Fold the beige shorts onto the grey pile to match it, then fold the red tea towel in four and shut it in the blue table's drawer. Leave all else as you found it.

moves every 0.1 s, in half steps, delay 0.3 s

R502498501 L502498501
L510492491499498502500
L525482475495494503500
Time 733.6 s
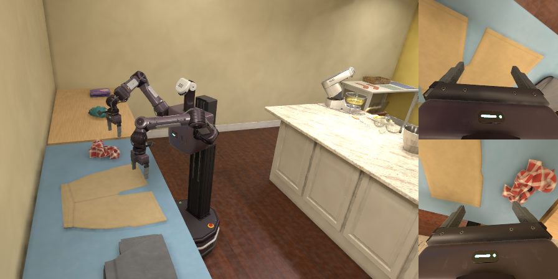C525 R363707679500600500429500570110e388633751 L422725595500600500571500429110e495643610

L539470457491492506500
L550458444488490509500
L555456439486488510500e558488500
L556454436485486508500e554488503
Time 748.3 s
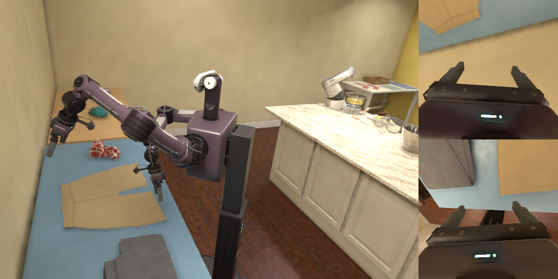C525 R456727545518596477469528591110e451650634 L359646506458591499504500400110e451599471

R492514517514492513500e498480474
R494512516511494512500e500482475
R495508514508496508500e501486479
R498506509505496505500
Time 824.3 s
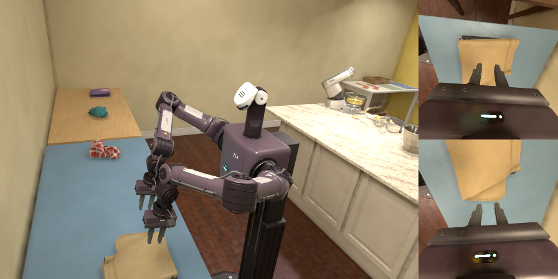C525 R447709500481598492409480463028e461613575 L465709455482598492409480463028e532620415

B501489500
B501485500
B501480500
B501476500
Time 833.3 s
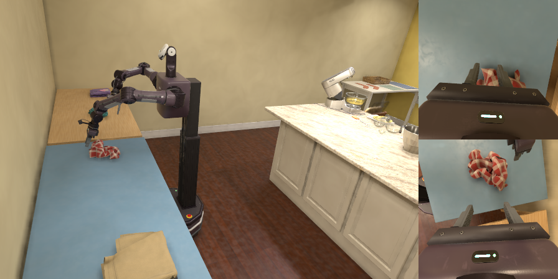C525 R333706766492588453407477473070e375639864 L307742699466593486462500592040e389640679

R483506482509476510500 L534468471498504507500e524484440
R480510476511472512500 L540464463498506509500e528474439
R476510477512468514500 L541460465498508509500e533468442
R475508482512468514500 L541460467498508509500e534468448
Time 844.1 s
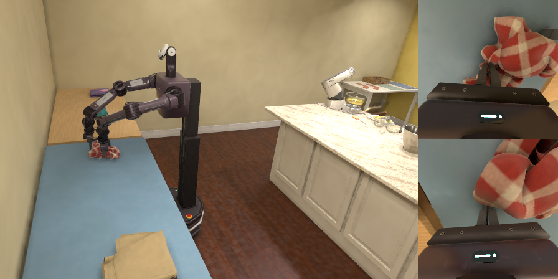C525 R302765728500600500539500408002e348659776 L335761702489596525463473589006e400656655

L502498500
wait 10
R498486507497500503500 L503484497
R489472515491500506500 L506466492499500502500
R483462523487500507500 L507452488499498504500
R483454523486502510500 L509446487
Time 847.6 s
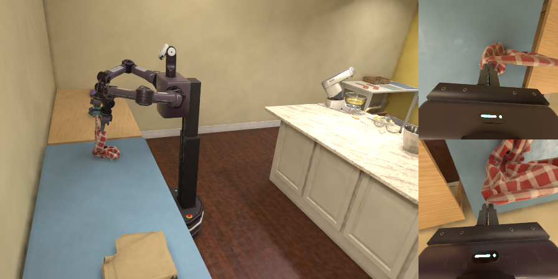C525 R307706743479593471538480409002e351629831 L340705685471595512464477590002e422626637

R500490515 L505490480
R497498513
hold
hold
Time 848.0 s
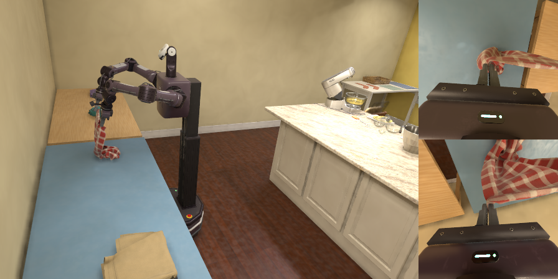C525 R309696745476591467538478410003e354627836 L341696683468594511465478591003e426622637

hold
hold
hold
hold
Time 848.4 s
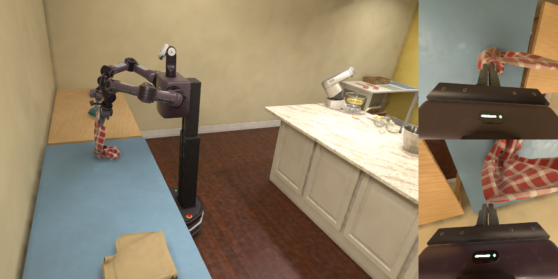C525 R309695745476591467538478410003e354627836 L341696683468594510465478591003e426622637

hold
hold
hold
hold
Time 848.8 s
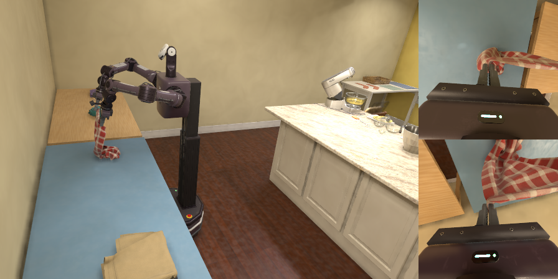C525 R309695745476591467538478410003e354627836 L341695683468594510465478591003e426622637

hold
R502492508502504500500 L505490486492498502500
R507478502502510500500 L505478488485504506500
R512466497500516498500 L504466491480508509500
R514460490498518499500 L502460491478510512500
R513456486496518499500 L504456491480512509500
R509456485493518498500 L505456488481514505500
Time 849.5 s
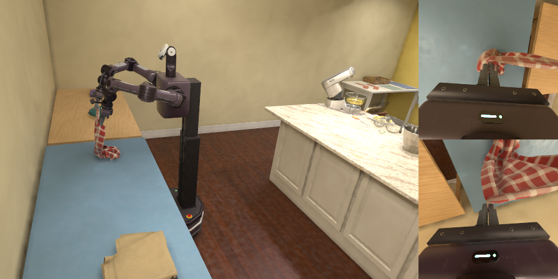C525 R310693744475591468534477409002e354626836 L341693683465594507468481593002e426621637

R507460488491520498500 L503460489482520502500e503472514
R506464490489522499500 L502466491482524501500e506464517
R505462488487524499500 L504464491480524501500e509460518
R506462490485524500500 L505462488480522501500e510464516
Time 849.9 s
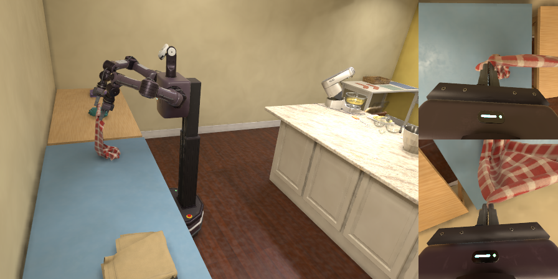C525 R312684741472590468521473406002e354623834 L341684681459591497478494597002e428615639

R507460488485524500500 L507460486480522501500e513464517
R505458488487524499500e504482491 L505458486480524501500e516462521
R505456488487524499500e508472490 L505458486480524501500e515468519
R507456488487524499500e510470491 L504458484480522501500
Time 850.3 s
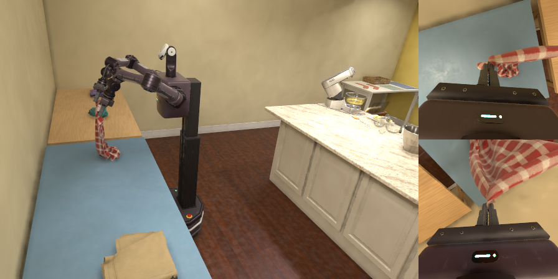C525 R313675739467588465503464407002e355621834 L341676679458590491496508600002e431607642

R507458488487524499500e508474490 L505456486480522501500
R505458488487524499500e510472489 L505456486480524501500
R506456490488524501500e512468489 L505456486480524501500
R508456490488524501500e509472487 L505456486480522501500
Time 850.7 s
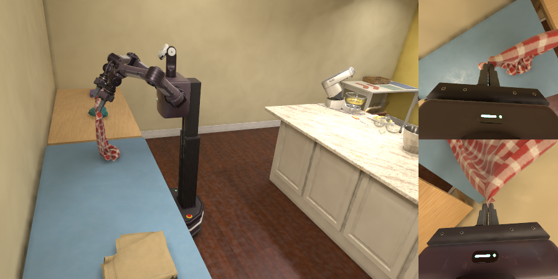C525 R314666736461584463486455412002e357615833 L342667676455588484514524596002e435600646

R508456490487524499500e511472485 L505456486480522501500
R506456490487524499500e516466483 L505458486480524501500
R506456490485524500500e521464484 L505458486480524501500
R505456488485524500500e520464483 L505456486480522501500
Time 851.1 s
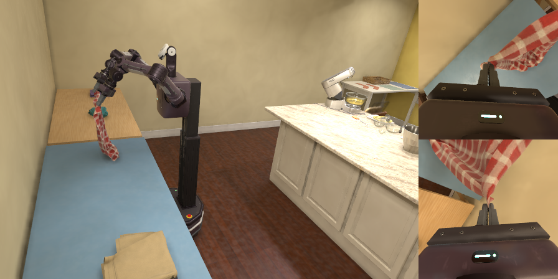C525 R315657734454581463470447421002e359609831 L342657672451585479530539587002e439596647

R506456490487524499500e522462480 L505456486480522501500
R506456490487524499500e524462480 L505456488480524501500
R506456490487524499500e517472479 L505456488480524501500
R506456492488524501500e513478476 L503456489480522501500
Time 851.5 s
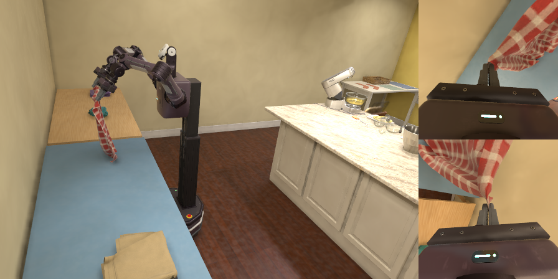C525 R315647731448577464456439434002e364601828 L343648669446581475544552573002e443593648

R506456492488524501500e519474477 L503456489480522501500
R506458492487524499500e525468475 L503456489479522499500
R506456492485524500500e522472474 L505456488479524499500
R506458492487522499500 L505458488480522501500e511504493
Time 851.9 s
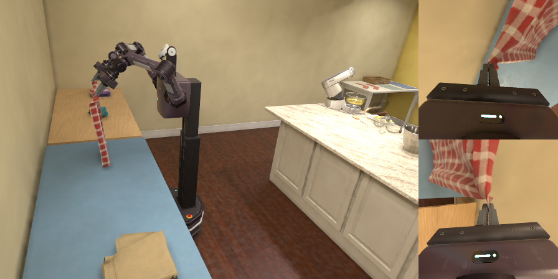C525 R316638729442574467445434449002e369594824 L343638666441576473556562555002e448591649

R505468495490518500500 L504468491486516501500
R503478495494512500500 L501478496492512500500
R502490500496506499500
R502496501498502500500 L501496504498502500500
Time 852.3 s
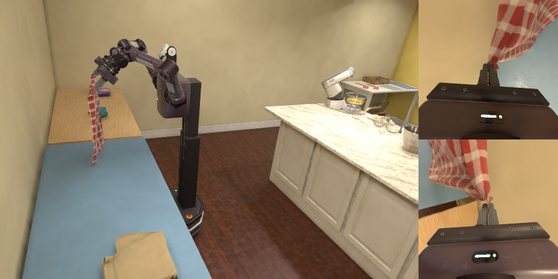C525 R317628727436572471437430467002e374588819 L344629663436572472564569534002e452591649

R503500503
hold
L504498501
hold
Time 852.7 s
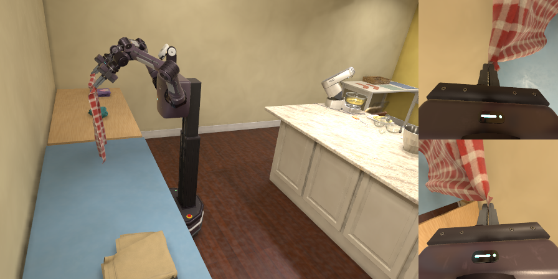C525 R317626726435571473435429473002e374587817 L344626662435571473565571527002e453591648

hold
R500498502
R500498502
hold
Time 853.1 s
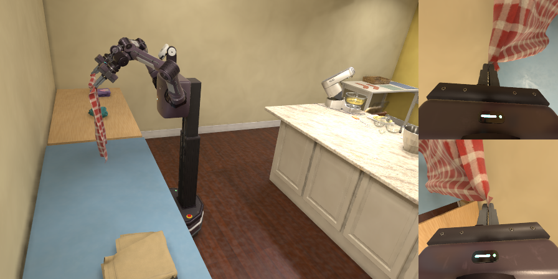C525 R317626726435571473435429473002e374587817 L344626663435571473565571527002e453591648

hold
hold
hold
hold
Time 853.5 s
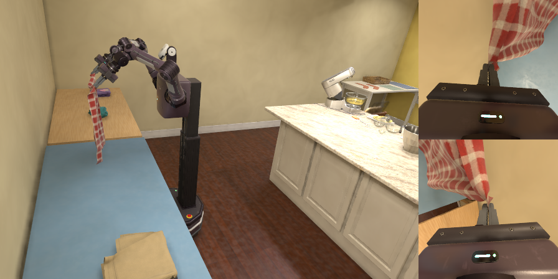C525 R317626726435571473435429473002e374587817 L344626663435571473565571527002e453591648

hold
hold
hold
hold
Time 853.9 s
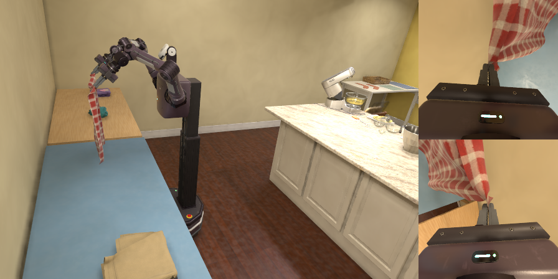C525 R317626726435571473435429473002e374587817 L344626662435571473565571527002e453591648

hold
hold
hold
hold
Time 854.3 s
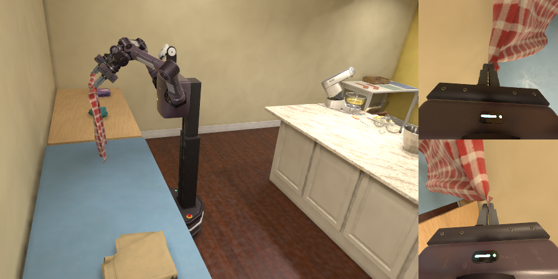C525 R317626726435571473435429473002e374587817 L344626663435571473565571527002e453591648

hold
hold
hold
hold
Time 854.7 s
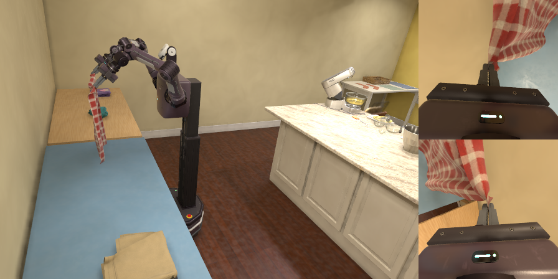C525 R317626726435571473435429473002e374587817 L344626663435571473565571527002e453591648

hold
hold
hold
hold
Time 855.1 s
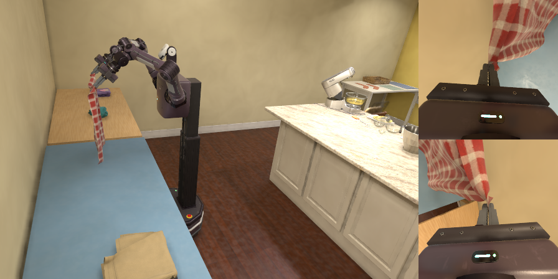C525 R317626726435571473435429473002e374587817 L344626663435571473565571527002e453591648

hold
hold
hold
hold
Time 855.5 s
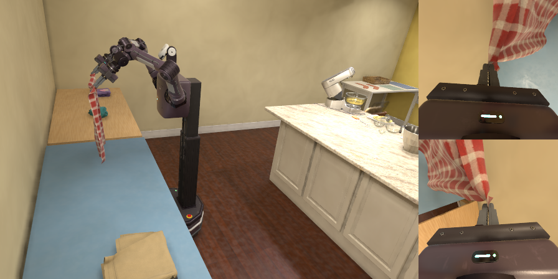C525 R317626726435571473435429473002e374587817 L344626663435571473565571527002e453591648

hold
hold
hold
hold
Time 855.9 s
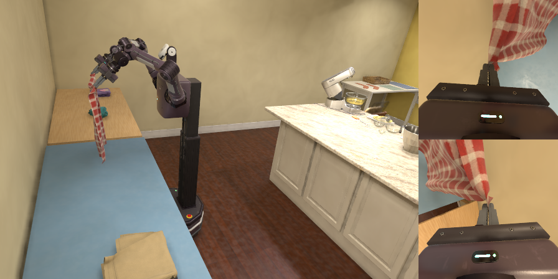C525 R317626726435571473435429473002e374587817 L344626663435571473565571527002e453591648

hold
hold
hold
hold
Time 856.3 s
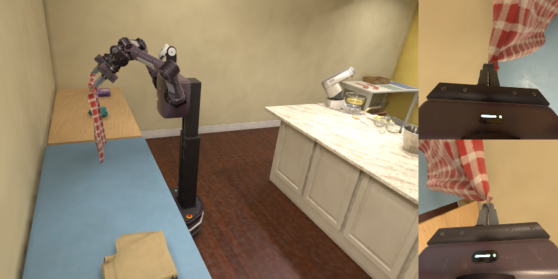C525 R317626726435571473435429473002e374587817 L344626663435571473565571527002e453591648

hold
hold
hold
hold
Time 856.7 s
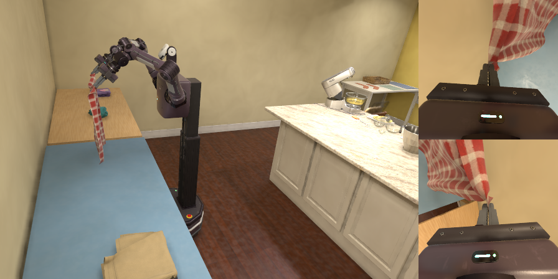C525 R317626726435571473435429473002e374587817 L344626663435571473565571527002e453591648

hold
hold
hold
hold
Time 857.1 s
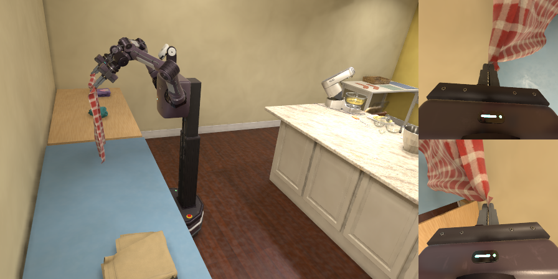C525 R317626726435571473435429473002e374587817 L344626663435571473565571527002e453591648

hold
hold
hold
hold
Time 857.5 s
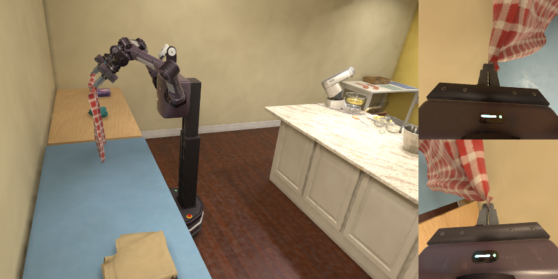C525 R317626726435571473435429473002e374587817 L344626663435571473565571527002e453591648

hold
hold
R486502495499500502500 L486502495499500502500
R467506485497500505500 L469504485497500505500
R453508477498500507500 L453508477498500507500
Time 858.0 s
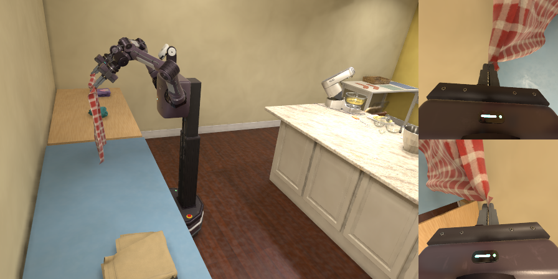C525 R317626726435571473435429473002e374587817 L344626663435571473565571527002e453591648

R444510475496500507500 L445510470496500509500
R442510473496500509500 L443510469496500509500
R442508473496500509500e484510469 L443508471496500509500
R444508475494500510500e484510469 L446506472496500509500
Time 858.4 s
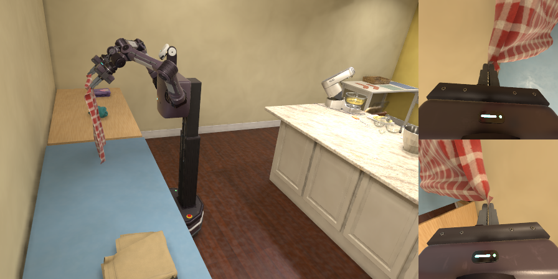C525 R311627723433568472437427473002e372588814 L337627659433569472563573527002e450592648

R445506477494500510500 L446508472496500509500
R444508475496500509500 L446508472496500509500
R444510475496500509500 L446508472496500509500
R458506482496500507500 L457506478496502507500
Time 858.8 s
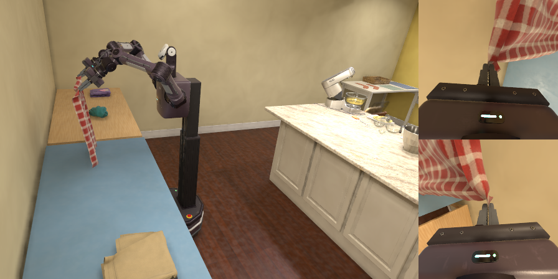C525 R297630716429563470442423475002e368590808 L324630652429564470558577525002e443594648

R477504489497500505500 L476506487497502505500
R500516500 L500514502499500504500e496504499
R519530510 L519530510
R529546515e493508514 L531546515
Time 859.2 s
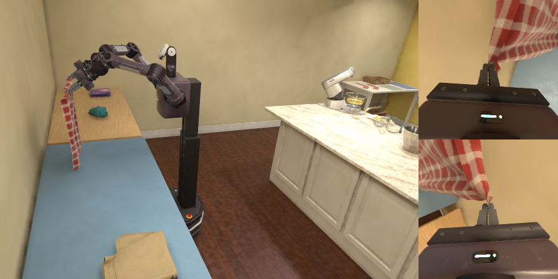C525 R284632710425558468446419477002e364594802 L312632646425559469554581523002e436597648

R535556516500500498500 L537554515500500498500
R549546521502500491500 L549546521504500491500
R563532528506500484500 L562532526506500484500
R570522532508500482500 L570520532508500482500
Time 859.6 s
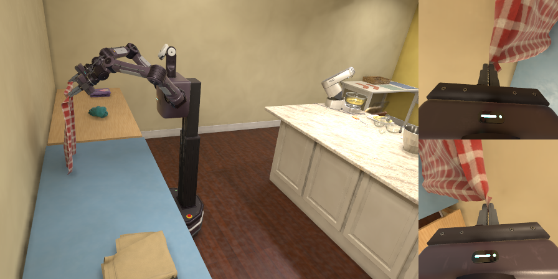C525 R287639711424557468447418478002e363595804 L314639647424557468553582522002e438598646

R574516533508500482500e511490512 L574518533508500482500
R572514533510502481500e511488512 L574516533507500480500
R572516531509500479500e509492510 L572516531509500479500
R569516530507500480500 L569514530508500482500
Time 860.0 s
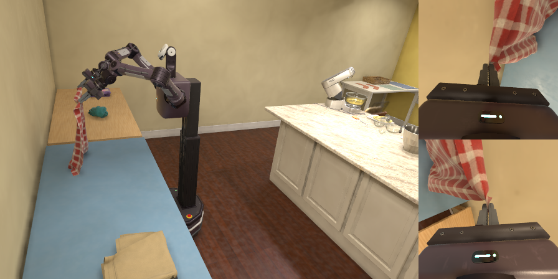C525 R299647716430565470440424475002e363595810 L326647652430565471560576525002e444599643

R569512530508500482500e518486514 L569512530508500482500
R574510531508500482500e526478512 L570510532508500482500
R574510533508500482500e520486514 L574510533508500482500
R574512533508500482500e510494514 L574512533508500482500
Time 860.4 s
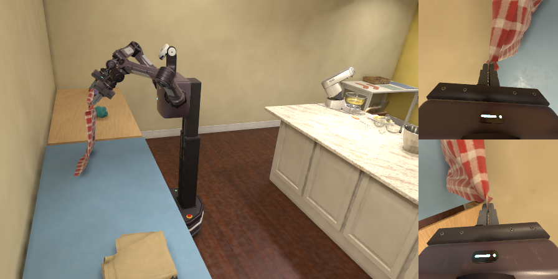C525 R315651723441576475429436470002e366593814 L342651658440576475570565529002e450599641

R571514530508500482500e516490513 L570514532507500480500
R565526529507500480500e519488510 L567526529507500480500
R563536528507500480500e508498506 L563536528507500480500
R560542526509500479500e493508504 L561542528509500479500
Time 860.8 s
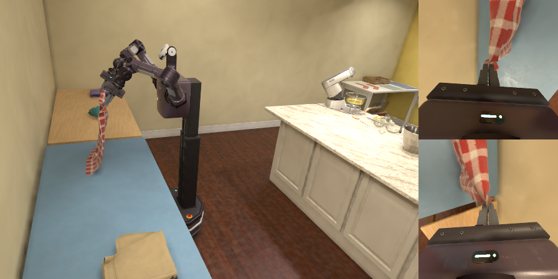C525 R331653730452585479422447467002e371589818 L358654665451585480578553533002e455599641

R558548525509500479500e486512501 L558546527509500479500
R555552523508500482500e484512502 L555552523508500482500
R553554522506500482500e484514500 L551554522508500483500
R547556521506500484500 L547556521506500484500
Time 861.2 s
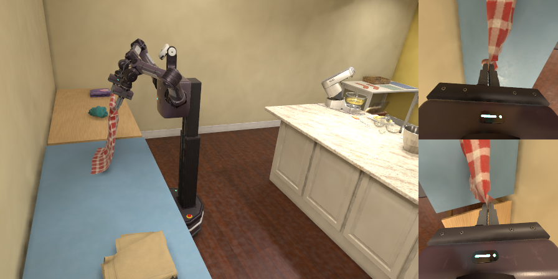C525 R345661736465592485415462464002e373589820 L373661671465592485585538536002e458600640

R542560520505500486500 L542560520505500486500e492512492
R539562517505500486500 L537562517505500488500e492514492
R535560516505500488500 L535560518505500488500e489518488
R528548512504500491500 L528546514504500491500e490514492
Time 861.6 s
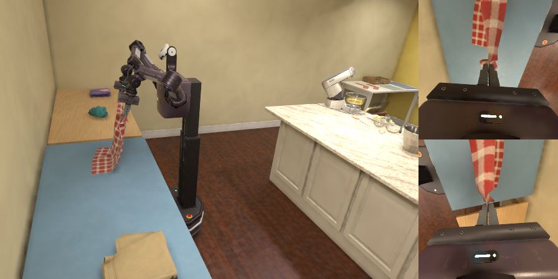C525 R356673741477597491411476463002e370592821 L384674676477597490589524537002e458603637

R521530509 L520528507502500493500e493508496
R512512507501500498500 L512512505
hold
hold
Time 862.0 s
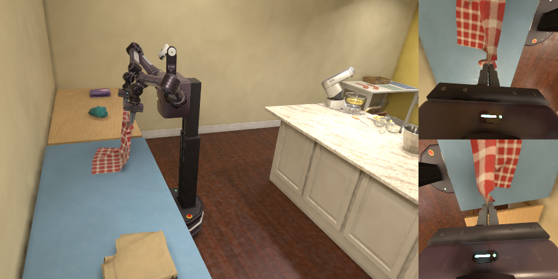C525 R364686743486599494409485462002e365596819 L391687679486599494591516538002e456606635

hold
hold
hold
hold
